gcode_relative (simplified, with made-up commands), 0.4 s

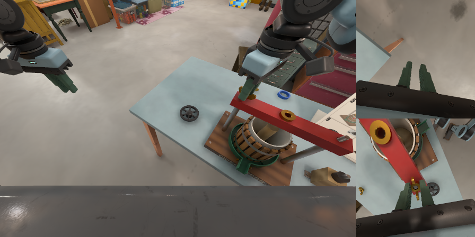R 455 -193 997, -1 -1 -100, -60 80 0, 20. L 514 364 962, 0 1 -100, 7 100 1, 18. Base. Head 0 56. Camera 201 0 1248, 56 0 -83, 0 -100 0

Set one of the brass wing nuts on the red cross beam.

T1 G91 G1 X0.0 Y0.0 Z0.0 A0.0 B0.0 C-10.8 S0.4
